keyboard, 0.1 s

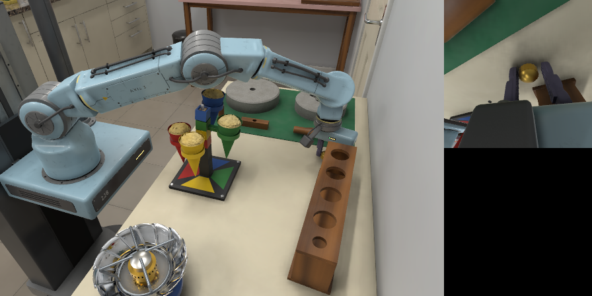R 265 552 692, 1 100 0, 83 -1 -56, 35. Base. Camera 568, -2 61 79, 100 3 0

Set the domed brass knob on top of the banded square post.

> d1
